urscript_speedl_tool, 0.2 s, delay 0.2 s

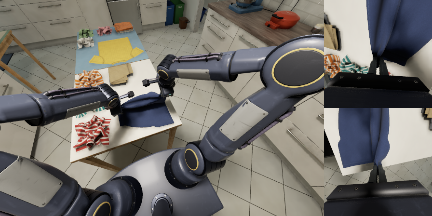R 4 489 413, -10 96 26, -33 -28 90, 4. L -238 548 360, -14 92 36, 32 38 -87, 7. Base. Head -23 57. Camera 1441, 0 84 55, 100 0 0

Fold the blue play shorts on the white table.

speedl(in_tool([0.000, -0.107, 0.043, -0.10, -0.03, -0.01]), a=5) # right
rq_move(255) # right
speedl(in_tool([0.001, 0.052, 0.013, 0.21, -0.01, -0.04]), a=5) # left
rq_move(245) # left
set_base([0.000, 0.000, 0.00])
set_head([0.00, 0.00])
